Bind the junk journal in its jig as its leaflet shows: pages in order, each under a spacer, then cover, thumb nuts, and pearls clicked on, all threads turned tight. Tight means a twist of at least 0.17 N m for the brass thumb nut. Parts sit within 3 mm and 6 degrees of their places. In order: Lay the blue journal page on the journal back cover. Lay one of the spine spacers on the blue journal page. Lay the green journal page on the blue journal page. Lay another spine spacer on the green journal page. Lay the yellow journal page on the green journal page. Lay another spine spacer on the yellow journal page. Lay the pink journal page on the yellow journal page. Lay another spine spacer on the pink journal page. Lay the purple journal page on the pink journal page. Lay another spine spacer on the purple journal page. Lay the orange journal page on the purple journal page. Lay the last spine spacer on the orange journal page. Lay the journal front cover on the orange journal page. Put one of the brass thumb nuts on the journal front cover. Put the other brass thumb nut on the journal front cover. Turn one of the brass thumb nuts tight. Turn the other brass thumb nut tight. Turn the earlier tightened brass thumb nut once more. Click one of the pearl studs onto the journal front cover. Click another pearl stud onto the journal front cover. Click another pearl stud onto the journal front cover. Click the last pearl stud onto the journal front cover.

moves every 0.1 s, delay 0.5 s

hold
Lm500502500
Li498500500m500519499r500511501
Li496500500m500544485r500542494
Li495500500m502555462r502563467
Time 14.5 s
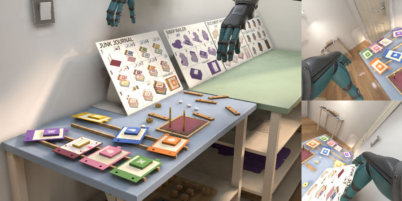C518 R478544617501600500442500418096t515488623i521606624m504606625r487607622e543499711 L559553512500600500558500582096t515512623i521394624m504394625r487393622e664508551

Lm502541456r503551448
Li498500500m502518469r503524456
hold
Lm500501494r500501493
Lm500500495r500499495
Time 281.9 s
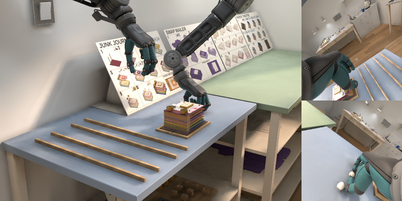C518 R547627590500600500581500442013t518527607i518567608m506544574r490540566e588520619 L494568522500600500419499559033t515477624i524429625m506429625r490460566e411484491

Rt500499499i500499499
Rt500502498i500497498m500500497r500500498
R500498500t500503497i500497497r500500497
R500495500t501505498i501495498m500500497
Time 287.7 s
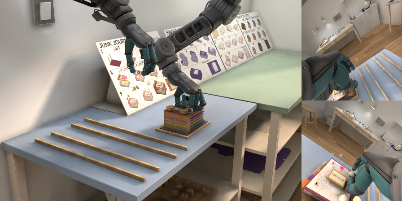C518 R534608538500600499581500442014t517526607i517568608m507544570r490541562e572530607 L494568522500600500419499559033t515477624i524429625m506429625r490460566e411484491

R502487525
R504499540
R505510550
R505515552
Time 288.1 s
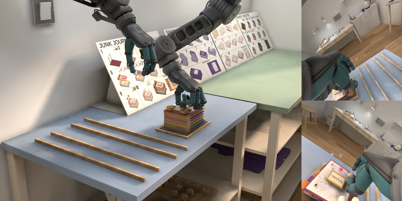C518 R534606538500600499581500442014t517527606i517568608m507543574r490541566e573529607 L494568522500600500419500559033t515477624i524429625m506429625r490460566e411484491

R505518552
R505518552
R506518552
R506517552
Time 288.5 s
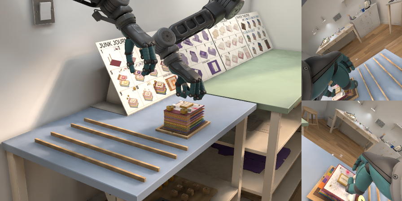C518 R536602550500600499581500442013t517527606i517568608m507543574r490541566e577525613 L494568522500600500419499559033t515477624i524429625m506429625r490460566e411484491

R505517553
R505518552e502492507
R504517544
R504515535
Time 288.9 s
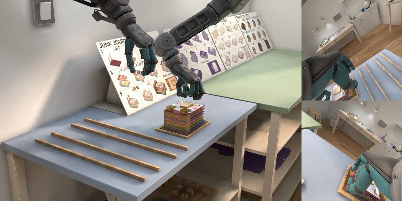C518 R538609571500600499581500442013t517527606i517568608m507543574r490541566e584520619 L494568522500600500419499559033t515477624i524429625m506429625r490460566e411484491

R503514521
R502512511
R500508503
hold
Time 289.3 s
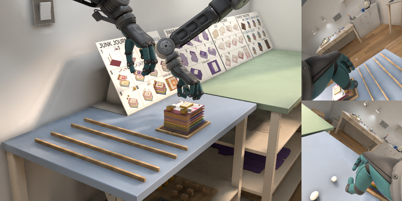C518 R540617593500600499581500442013t517527606i517568608m507543574r490541566e587516622 L494568522500600500419499559033t515477624i524429625m506429625r490460566e411484491

hold
hold
R500505500
R500510500501501500500
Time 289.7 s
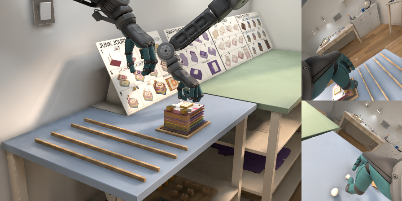C518 R541622601500600499581500442013t517527606i517568608m507543574r490541566e586517622 L494568522500600500419499559033t515477624i524429625m506429625r490460566e410484491

R500511499
R500509499500500500500
R500506500
R500504500
hold
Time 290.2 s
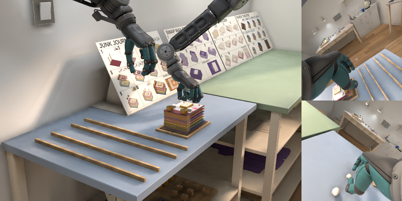C518 R541623601500600500581500442013t517527606i517568608m507543574r490541566e585517621 L494568522500600500419499559033t515477624i524429625m506429625r490460566e410484491

hold
hold
Rt500505500i501495500
hold
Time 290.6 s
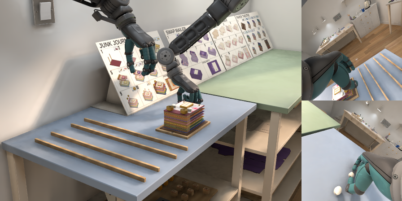C518 R541627600500600500581500442013t517527606i517568608m507543574r490541566e584519620 L494568522500600500419499559033t515477624i524429625m506429625r490460566e410484491

Ri501495500
Ri500495500
Rt500501500i500495500
Rt500501500i500495500
Rt500499499i500499499
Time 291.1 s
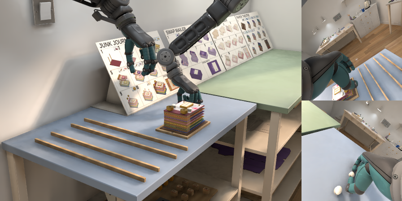C518 R541627600500600500581500442010t517529606i518565608m507543574r490541566e584519619 L494568522500600500419499559033t515477624i524429625m506429625r490460566e410484491

Rt501502498i501497498m500500498r500500498
Rt501503498i501497497m500500497r500500497
Rt501505498i501496498m500500497
R500499500t500504499i501495499m500500497r500500497
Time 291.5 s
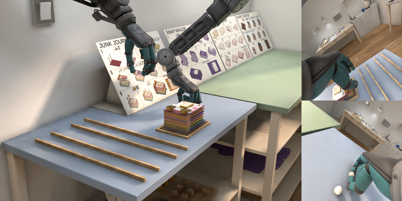C518 R541627600500600500581500442005t517532607i518560608m507543574r490541566e584519619 L494568522500600500419500559033t515477624i524429625m506429625r490460566e410484491

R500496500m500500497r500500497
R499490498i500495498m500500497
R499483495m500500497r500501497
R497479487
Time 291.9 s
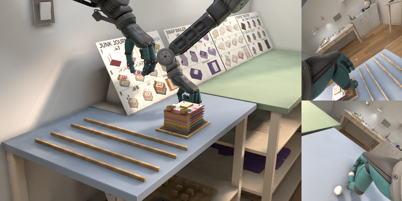C518 R541627600500600500581500442004t518532606i519559607m507543572r490541563e584519619 L494568522500600500419499559033t515477624i524429625m506429625r490460566e410484491

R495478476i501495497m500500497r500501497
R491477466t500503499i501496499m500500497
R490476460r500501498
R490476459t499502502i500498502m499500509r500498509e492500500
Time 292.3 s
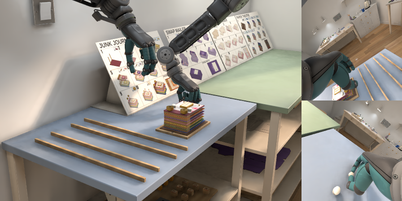C518 R541624600500600500581500442003t518533606i518559608m507543568r490541560e584519620 L494568522500600500419500559033t515477624i524429625m506429625r490460566e410484491

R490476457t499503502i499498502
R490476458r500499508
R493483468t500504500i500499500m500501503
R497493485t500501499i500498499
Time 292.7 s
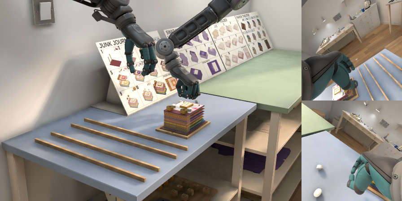C518 R538615589500600500581500442000t518537605i519553606m507543565r490542557e586517622 L494568522500600500419500559033t515477624i524429625m506429625r490460566e411484491

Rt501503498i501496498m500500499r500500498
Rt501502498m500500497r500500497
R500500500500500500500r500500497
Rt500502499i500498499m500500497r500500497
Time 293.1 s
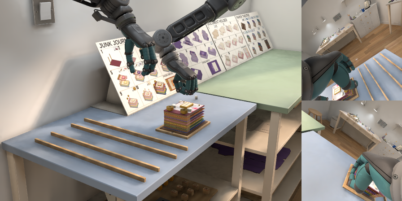C518 R534605572500600500581500442000t517539607i519552608m506543573r490540566e583517621 L494568522500600500419500559033t515477624i524429625m506429625r490460566e410484491

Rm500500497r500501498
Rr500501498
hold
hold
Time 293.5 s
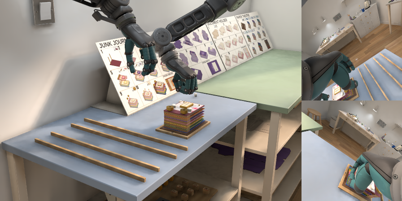C518 R534604571500600500581500442000t518540606i520551608m506543572r490540564e582518620 L494568522500600500419499559033t515477624i524429625m506429625r490460566e410484491

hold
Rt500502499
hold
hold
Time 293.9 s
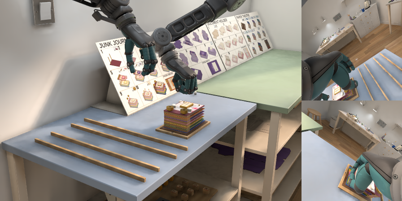C518 R534604571500600500581500442000t517540606i519551608m506543569r490541561e581518620 L494568522500600500419499559033t515477624i524429625m506429625r490460566e410484491

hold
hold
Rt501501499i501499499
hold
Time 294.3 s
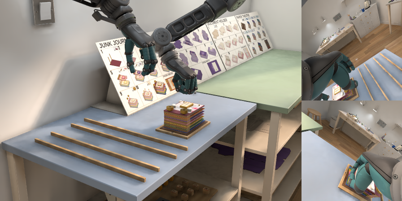C518 R534604571500600500581500442000t517540606i519551608m506543569r490541561e581518620 L494568522500600500419500559033t515477624i524429625m506429625r490460566e410484491

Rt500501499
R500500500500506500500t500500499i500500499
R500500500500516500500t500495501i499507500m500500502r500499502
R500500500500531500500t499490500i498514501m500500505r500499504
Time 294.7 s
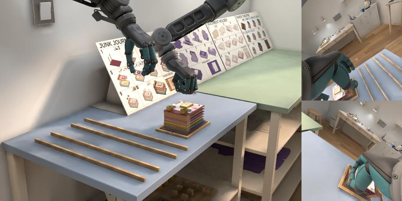C518 R534604571500600500581500442000t517539606i519551608m506543569r490541561e581518620 L494568522500600500419499559033t515477624i524429625m506429625r490460566e410484491

R500500500500544500500t500487502i498516501m500500505r500499505
R500500500500553501500
R500500500500556501500t500496500
R500500500500556501500i499500499e551489495
